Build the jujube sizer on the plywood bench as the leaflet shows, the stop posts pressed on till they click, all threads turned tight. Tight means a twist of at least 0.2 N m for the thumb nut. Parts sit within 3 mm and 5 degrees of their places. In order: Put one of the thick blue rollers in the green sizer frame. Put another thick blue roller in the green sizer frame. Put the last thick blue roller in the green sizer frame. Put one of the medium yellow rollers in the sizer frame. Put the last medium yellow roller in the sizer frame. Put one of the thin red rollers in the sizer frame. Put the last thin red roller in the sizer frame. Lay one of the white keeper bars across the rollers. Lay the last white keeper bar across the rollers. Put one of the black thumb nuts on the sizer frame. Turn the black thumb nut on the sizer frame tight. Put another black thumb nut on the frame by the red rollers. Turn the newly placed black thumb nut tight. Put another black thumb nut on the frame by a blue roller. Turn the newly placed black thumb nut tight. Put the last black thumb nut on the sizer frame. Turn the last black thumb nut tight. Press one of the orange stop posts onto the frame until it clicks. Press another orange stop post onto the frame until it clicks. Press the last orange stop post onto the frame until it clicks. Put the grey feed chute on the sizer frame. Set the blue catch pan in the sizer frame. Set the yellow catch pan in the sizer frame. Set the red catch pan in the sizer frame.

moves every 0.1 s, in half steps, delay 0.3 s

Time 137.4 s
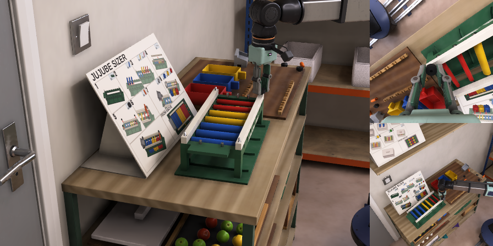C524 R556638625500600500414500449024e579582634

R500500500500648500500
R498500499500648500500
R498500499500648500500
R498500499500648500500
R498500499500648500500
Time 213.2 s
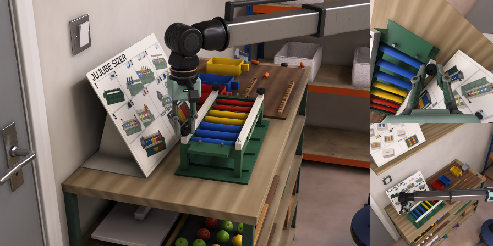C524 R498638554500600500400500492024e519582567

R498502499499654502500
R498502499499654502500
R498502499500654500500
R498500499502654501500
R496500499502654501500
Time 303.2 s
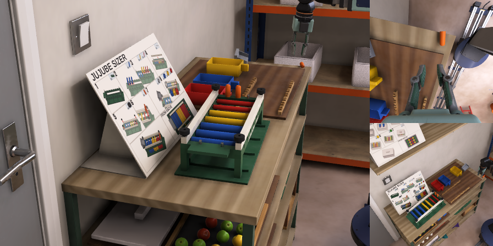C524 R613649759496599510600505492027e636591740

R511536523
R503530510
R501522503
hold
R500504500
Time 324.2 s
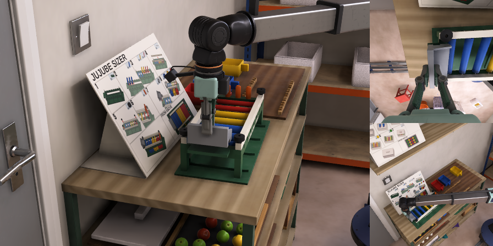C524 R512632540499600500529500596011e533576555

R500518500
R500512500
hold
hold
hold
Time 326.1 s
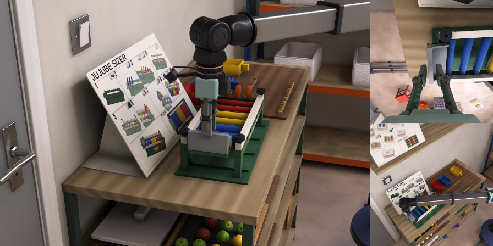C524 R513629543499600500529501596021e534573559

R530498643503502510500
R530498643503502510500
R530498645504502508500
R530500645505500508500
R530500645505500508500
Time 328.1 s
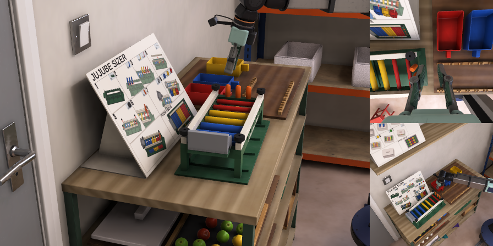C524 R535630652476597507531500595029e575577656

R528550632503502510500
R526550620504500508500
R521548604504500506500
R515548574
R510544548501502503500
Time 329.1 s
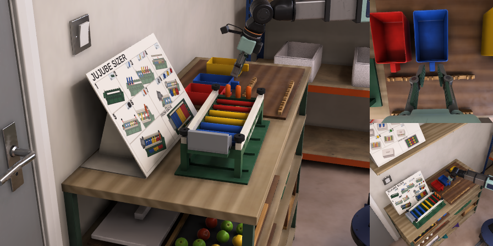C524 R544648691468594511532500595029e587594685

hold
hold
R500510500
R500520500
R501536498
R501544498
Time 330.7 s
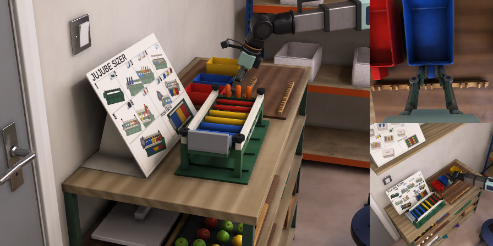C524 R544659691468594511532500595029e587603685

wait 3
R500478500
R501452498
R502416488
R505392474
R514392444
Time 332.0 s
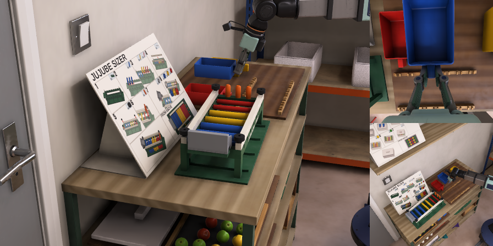C524 R546640682468594511532500595015e590585675

R533444365
R533448365
R535456364497498501500
R536464362
R535474359
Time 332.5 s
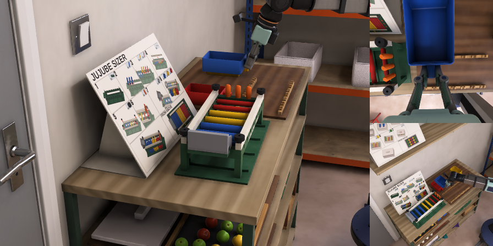C524 R552628656468594512531499595015e595576653

R536484357
R536492356500498500500
R536496356
R536498356
R536500356
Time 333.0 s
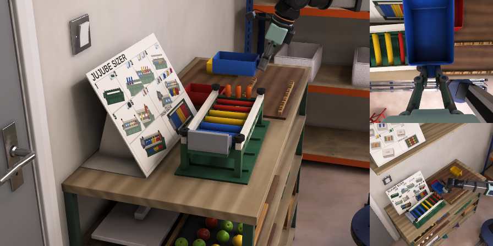C524 R559622629467594511530500595015e601571631

R536500356
R537500354
R537500354498498499500
R537500354
R534500355
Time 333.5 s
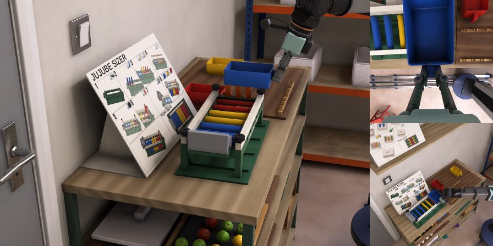C524 R566622600467594511530499595015e605571606

R536500356
R534506361500498500500
R533516369
R529538387
R523564408
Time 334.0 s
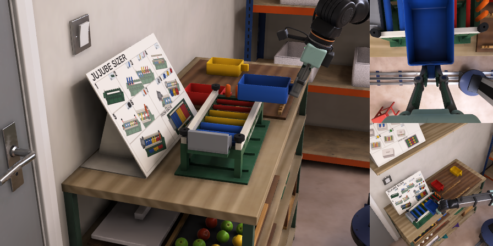C524 R573622572467594510529500596015e610571581

R516592433
R510612455
R508616473
R506610483
R503592491
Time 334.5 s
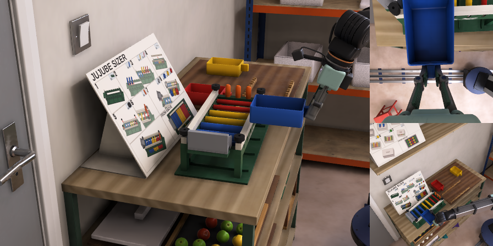C524 R578632552467594510529499596015e613582565

R501574496
R501556498
R500540500
R500526500
hold
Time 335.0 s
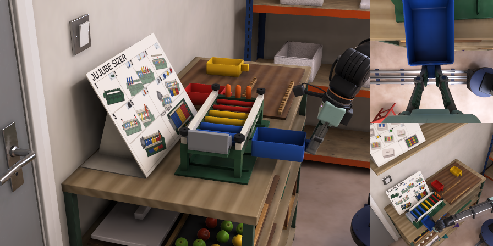C524 R578652549467594510528500596015e613598563

hold
hold
hold
R500506500
R498512499
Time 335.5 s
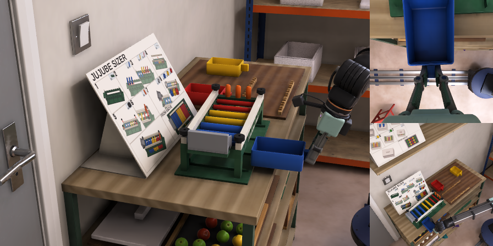C524 R578656549467594510528500596015e613601563

R491518501
R482516504
R469512508
R459506513
R447504517
R435502519
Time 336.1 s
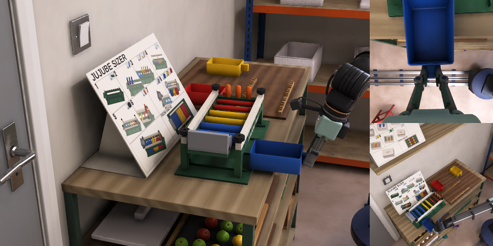C524 R576659550467594510529500596015e611603563

R423500523
R414498526
R407498527
R404498529
R407500526
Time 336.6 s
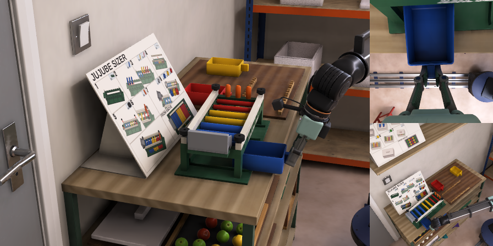C524 R564659553468594510528500596015e599603566

R416500525
R430500521
R445500516
R462502511
R474504507
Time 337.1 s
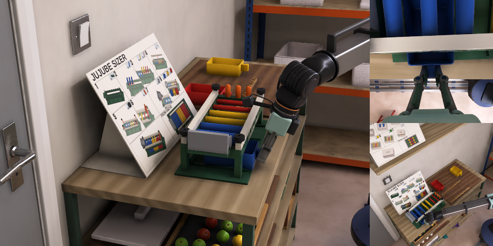C524 R546659558468594510528500596015e583604569

hold
hold
hold
hold
R500500500500500500512
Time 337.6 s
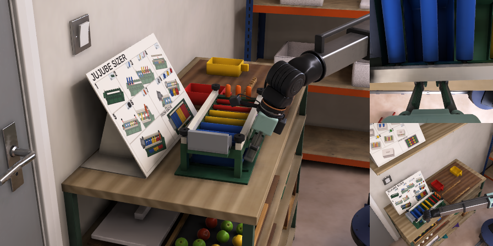C524 R541660560467594510528500596015e578604570

hold
hold
hold
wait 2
R507494498
R515486495
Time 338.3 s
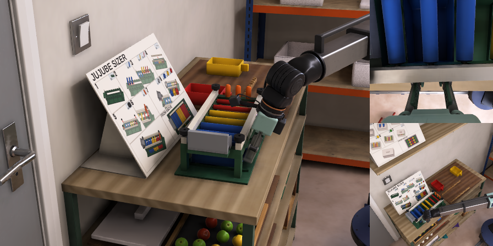C524 R541660560467594510528500596027e578604570

R526470493
R536452490
R531422490
R524396494
R512378502
R507374515
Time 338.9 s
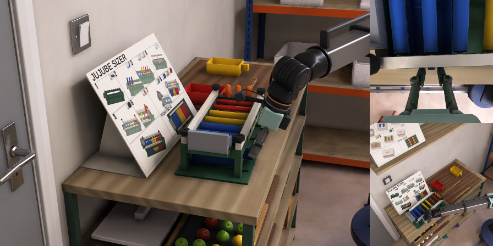C524 R546654559467594510528500596027e583598569

R504388536
R503408561
R505438591
R506464617
R508484635
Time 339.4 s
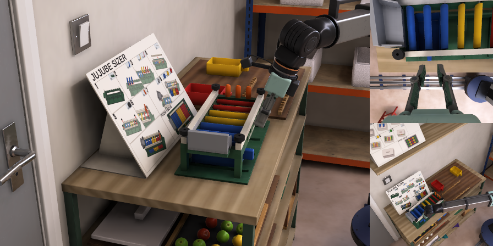C524 R547631562467594510528500596027e585579573

R508494646
R509498648
R510498651500502500500
R510500653
R508500652
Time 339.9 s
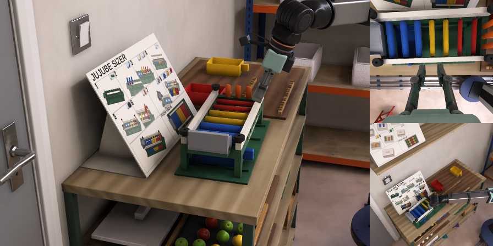C524 R549626588467594510528500596027e588575597

R508500652
R508500652
R510500653
R510502653502502501500
R510506651
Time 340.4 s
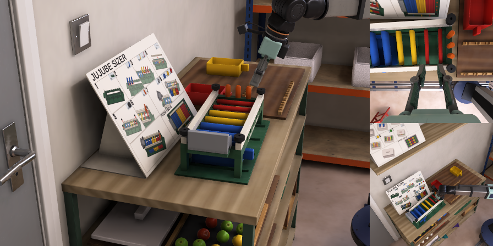C524 R550626617468594509529500596027e591575623

R509512650
R509516650
R509520650
R509522650
R509524648
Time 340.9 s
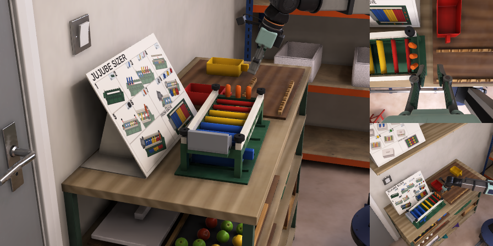C524 R552628647467594510530500595027e594576649

R510526651
R510526651
R510526651500502500500
R509524650
R509524648
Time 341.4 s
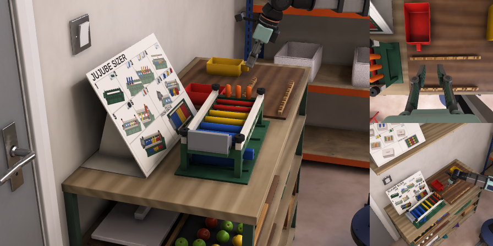C524 R554633677467594510530500595027e597580674

R509526648
R509526650
R509526650502502501500
R509524650
R509526648
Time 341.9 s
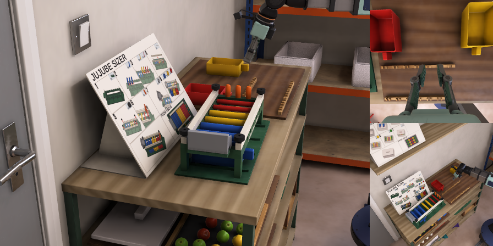C524 R555638706467594510530501595027e599585698

R510526636
R508530618
R506532588
R503536556
R502536530
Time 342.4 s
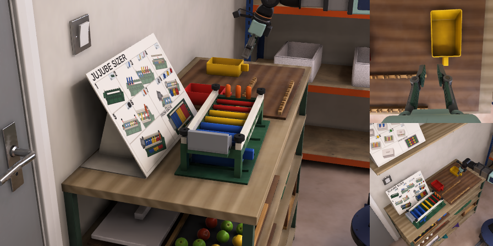C524 R557643734467594510531500595027e600589721

R501532513
R500522504
hold
hold
hold
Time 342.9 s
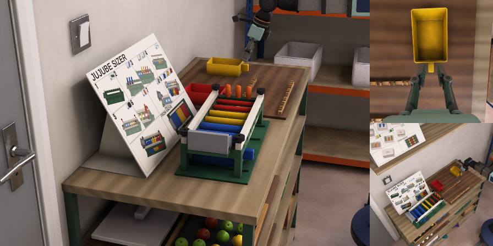C524 R557649741467594511531500595027e600594727

hold
R501510498
R501520498
R501534498500502500500
R501544498
R501544498
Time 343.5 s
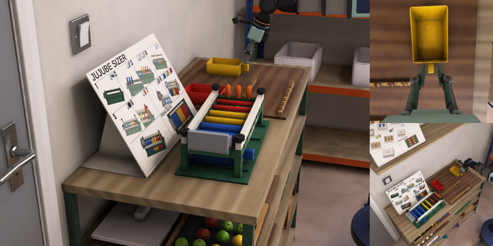C524 R558651741467594511531500595027e600596727

R501540498
R501526498
hold
hold
R500502500500500500473
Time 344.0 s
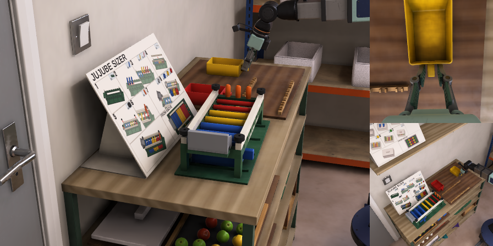C524 R558659741467594511532500595027e600602726

R500500500
hold
hold
hold
hold
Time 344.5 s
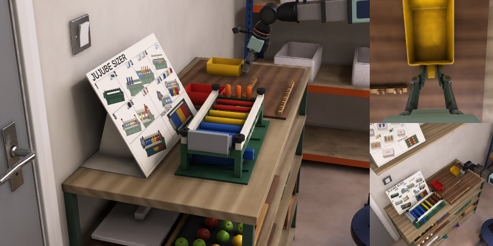C524 R558659740467594511532500595015e600603726

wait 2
R500478500
R501456496
R504430482
R506418460
R513424424
R518440394
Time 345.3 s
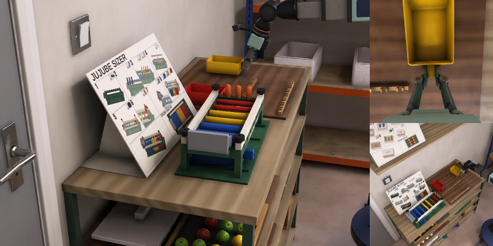C524 R558654740468594511532500595015e600598726

R522456372
R523462362
R524466360500498500500
R522464359
R522466359
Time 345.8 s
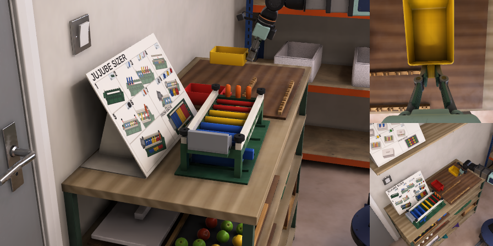C524 R561642720468594512532499595015e604589709

R522466359
R525466358
R525466358497498501500
R525466358
R524466360
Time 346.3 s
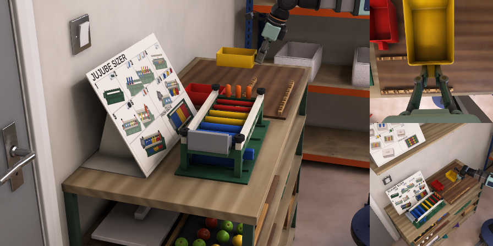C524 R565635693468594512532499595015e609583686

R522464359500498500500
R522466359
R522466359500498500500
R523466357
R525470358
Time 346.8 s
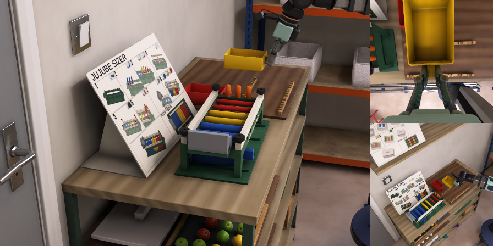C524 R570629665467594511531499595015e613577664

R525472358
R525478358
R523484357
R524490355498498499500
R524494353
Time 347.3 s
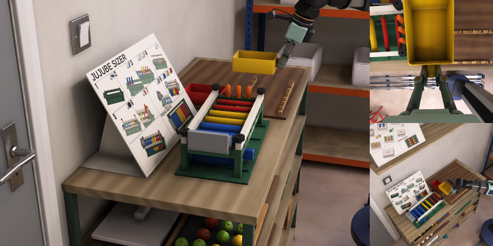C524 R575623637467594511530499595015e616573641

R524498353
R524500355500498500500
R524500355
R524502355
R523508362
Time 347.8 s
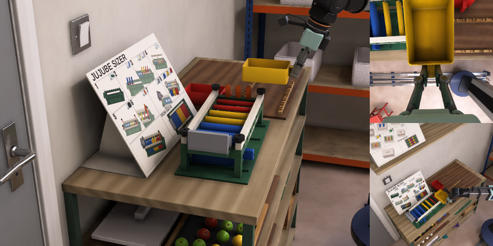C524 R579622609468594510530500596015e618571617

R522518370497498501500
R519542390
R516566410
R511594436
R508612456
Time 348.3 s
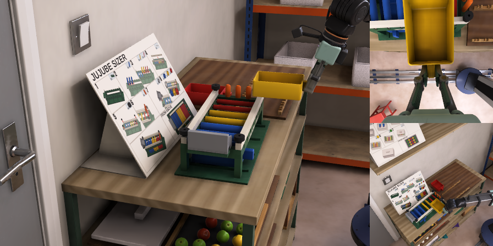C524 R584625580467594510529500596015e620573594

R506614472
R504606482
R502590490500500500500
R500572494
R501554498
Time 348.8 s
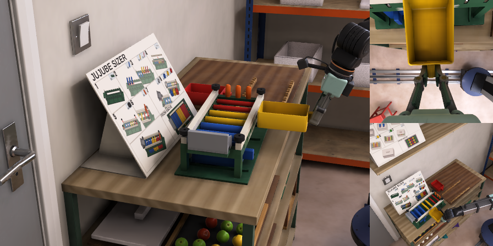C524 R585644573467594510528500596015e621590586

R500540500
R500524500
hold
R500504500
hold
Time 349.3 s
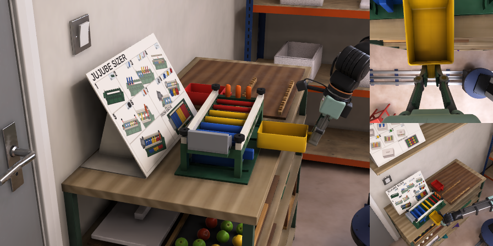C524 R585656572467594510528500596015e621600585

hold
R500506500
R497512501
R492518504
R483516506
R471510509
R462504511
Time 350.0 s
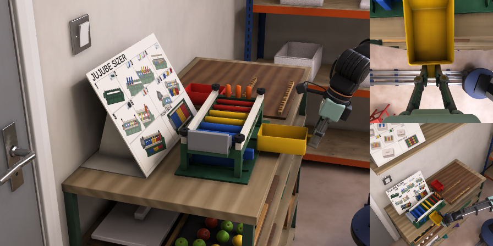C524 R585657572467594510528500596015e620602585

R448502513
R438500518
R424500521
R416500525
R409500526
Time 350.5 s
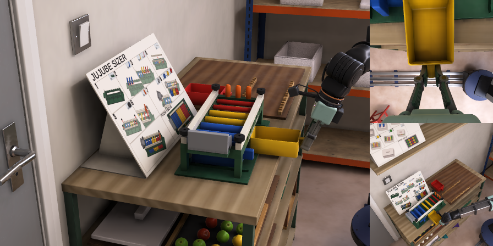C524 R578659574467594510528500596015e613603586

R407500527
R409500528
R414500526
R428500522
R443500517
